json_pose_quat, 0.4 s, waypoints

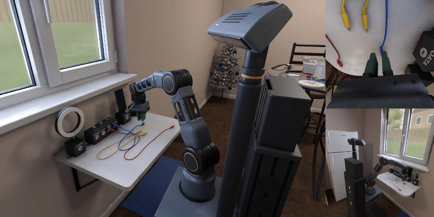R 463 -264 57, -4 -8 -100, 100 1 -4, 14. Base. Camera -34 656 578, 34 -85 -40, -93 -37 1
{"arm": {"position": [0.463, -0.264, 0.057], "rotation": [0.014, 0.702, 0.711, -0.045], "gripper": 0.014}, "base": [0.000, 0.000, 0.000]}

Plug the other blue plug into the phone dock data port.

{"arm": {"position": [0.476, -0.267, 0.027], "rotation": [-0.138, 0.693, 0.699, -0.106], "gripper": 0.013}}
